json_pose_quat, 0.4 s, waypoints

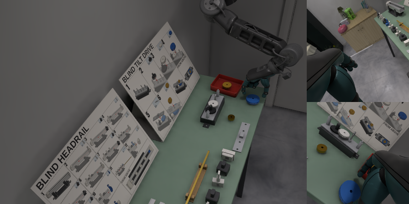R 377 -265 868, 0 0 -100, -8 -100 0, 42, tips 15 8 124, 15 85 126, 7 43 74, -10 40 66. L 457 -51 1116, 0 0 -100, -100 0 0, 96, tips 15 12 123, 21 -106 124, 4 -106 125, -13 -107 122. Camera 1472 -329 1796, -70 -24 -67, -25 96 -8
{"right": {"position": [0.377, -0.265, 0.868], "rotation": [0.002, 0.999, -0.042, 0.001], "gripper": 0.042, "thumb": [0.015, 0.008, 0.124], "index": [0.015, 0.085, 0.126], "middle": [0.007, 0.043, 0.074], "ring": [-0.010, 0.040, 0.066]}, "left": {"position": [0.457, -0.051, 1.116], "rotation": [0.000, 0.707, -0.707, 0.000], "gripper": 0.096, "thumb": [0.015, 0.012, 0.123], "index": [0.021, -0.106, 0.124], "middle": [0.004, -0.106, 0.125], "ring": [-0.013, -0.107, 0.122]}}

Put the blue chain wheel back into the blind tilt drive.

{"right": {"position": [0.377, -0.265, 0.846], "index": [0.015, 0.086, 0.126], "ring": [-0.010, 0.041, 0.065]}}
